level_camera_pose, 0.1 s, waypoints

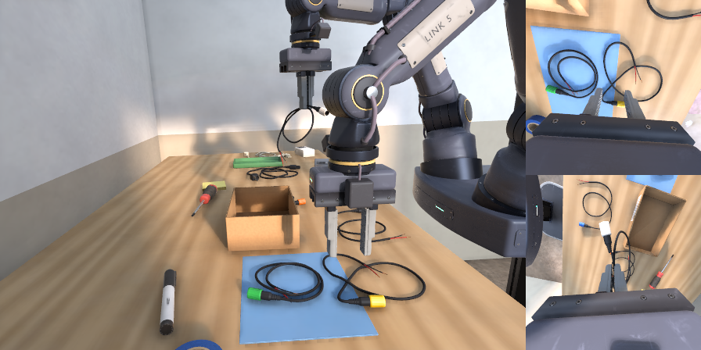R 100 21 752, 0 100 0, -93 0 -37, 3. L 121 224 427, 0 100 0, 100 0 4, 40. Camera 289, -1 25 97, 100 4 0
R525505438500600500407500463003 L530556357500600500600500504040

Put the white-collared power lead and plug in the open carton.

R515505429497600499403497474000
